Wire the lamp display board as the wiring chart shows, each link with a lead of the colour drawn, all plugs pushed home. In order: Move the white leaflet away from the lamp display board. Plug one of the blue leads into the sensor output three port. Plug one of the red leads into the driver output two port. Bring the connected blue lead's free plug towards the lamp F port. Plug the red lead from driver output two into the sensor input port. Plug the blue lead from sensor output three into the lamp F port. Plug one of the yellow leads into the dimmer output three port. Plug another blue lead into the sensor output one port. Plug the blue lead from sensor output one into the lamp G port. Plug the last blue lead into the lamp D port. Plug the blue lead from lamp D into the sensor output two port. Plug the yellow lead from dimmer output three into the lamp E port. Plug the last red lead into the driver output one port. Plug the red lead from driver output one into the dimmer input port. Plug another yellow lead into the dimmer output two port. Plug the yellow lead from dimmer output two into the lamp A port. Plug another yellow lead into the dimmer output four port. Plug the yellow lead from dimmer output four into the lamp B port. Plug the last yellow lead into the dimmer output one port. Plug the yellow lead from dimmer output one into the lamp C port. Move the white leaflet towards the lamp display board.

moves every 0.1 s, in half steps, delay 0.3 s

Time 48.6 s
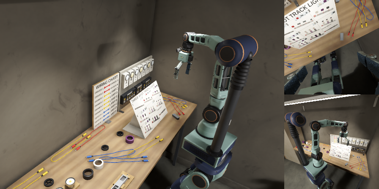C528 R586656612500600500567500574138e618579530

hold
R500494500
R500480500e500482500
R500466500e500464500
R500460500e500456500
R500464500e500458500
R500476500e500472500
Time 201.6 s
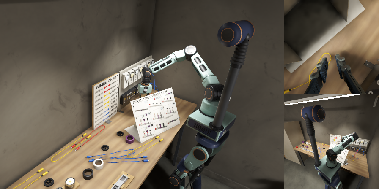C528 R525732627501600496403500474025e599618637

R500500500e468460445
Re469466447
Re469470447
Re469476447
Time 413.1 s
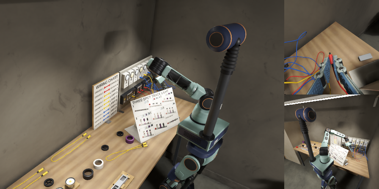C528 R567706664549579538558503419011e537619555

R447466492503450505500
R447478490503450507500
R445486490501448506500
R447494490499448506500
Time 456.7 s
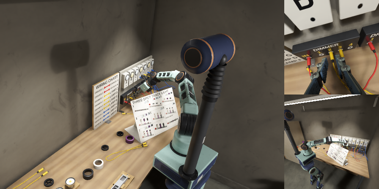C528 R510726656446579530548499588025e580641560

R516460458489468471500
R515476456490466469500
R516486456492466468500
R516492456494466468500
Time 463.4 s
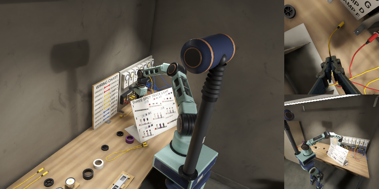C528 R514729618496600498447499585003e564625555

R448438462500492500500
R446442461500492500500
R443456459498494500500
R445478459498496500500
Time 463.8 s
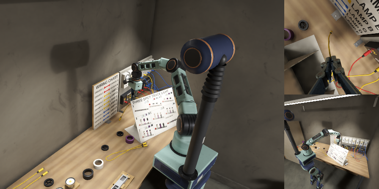C528 R503715610496600497442500581003e561617550

R473522481
R505562507
R524582523500500502500
R529580528
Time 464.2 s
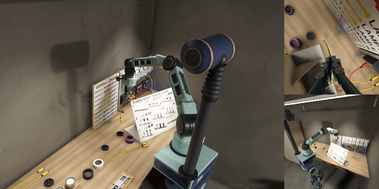C528 R492709602497600497439500579003e554613546

R532578526
R533578529
R531576528502498500500
R529566528
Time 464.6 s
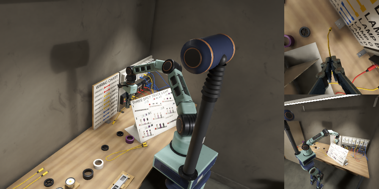C528 R497726607496600496439501579003e556622551

R531562528500498500500
R533560529500498500500e517548519
R534558527502498500500
R530554526502498500500
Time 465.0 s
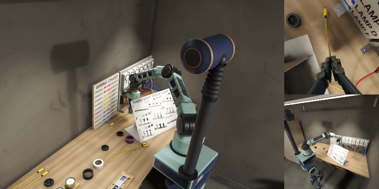C528 R503740612496600496438500578003e557629555

R526544521
R519532516500498500523
R511516508
hold
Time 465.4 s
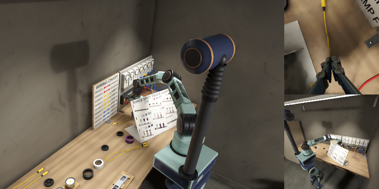C528 R510752618496600496436500577003e559639559

hold
hold
hold
R500498502
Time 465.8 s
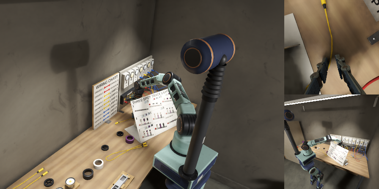C528 R512755619496600496436500577026e560643560

R500482502
R500462500
R502442500
R502434500
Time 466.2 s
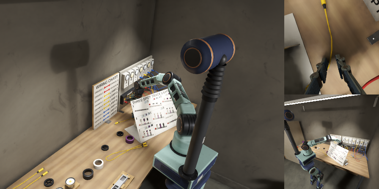C528 R512755620496600496436500577026e560643560

R500432502
R500442500
R502452500
R502466500
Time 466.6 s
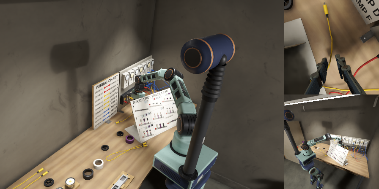C528 R513742620496600497436500577026e562636558

R500482500
hold
hold
hold
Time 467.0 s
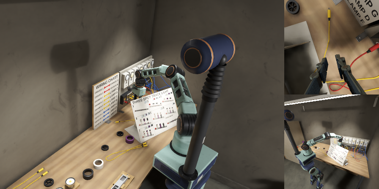C528 R513732620496600497436500577026e562629556

R504476499
R509450496502502498500
R511424494502506498500
R514410492502508498500
R516398493500508498500
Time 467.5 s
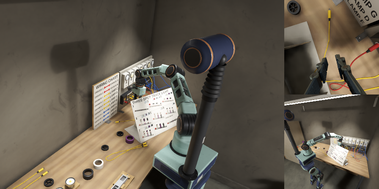C528 R513729620496600497436500577026e563625555

R516388489498508498500e517450473
R516388491498508502500
R518390491495508505500
R516402491492506509500
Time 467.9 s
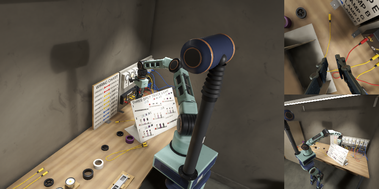C528 R516711618497600499440499580026e565616550

R512416492492506511500
R509440496492504509500
R505458497495502505500
R502478498496502501500
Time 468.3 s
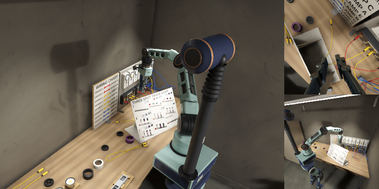C528 R519688616493600497445499583026e570607545

hold
hold
hold
hold
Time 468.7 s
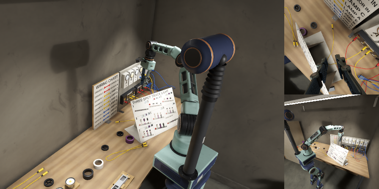C528 R521677615489599493447500585026e572605543

B501496500
B502490500
B503483500
B505476500
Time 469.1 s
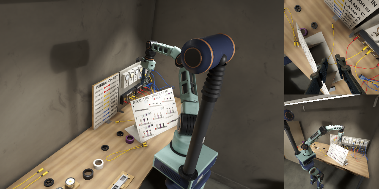C528 R521678615489599493447500585026e572606544

B506471500
B506468500
B506467500
B507467500
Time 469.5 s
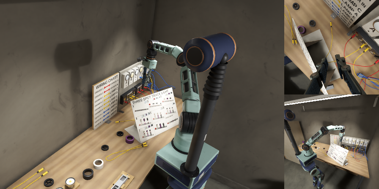C528 R524677621489599493447500585026e575605550

B507469500
B506472500
B504476500
B503482499
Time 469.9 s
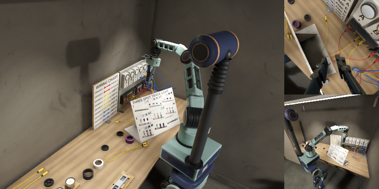C528 R532678633489599493447500585026e582606562

B502489499
B501495500
hold
hold
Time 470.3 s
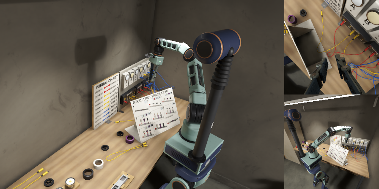C528 R538678644489599493447500585026e589606572

hold
hold
R484518489497502504500
R466540473495502507500
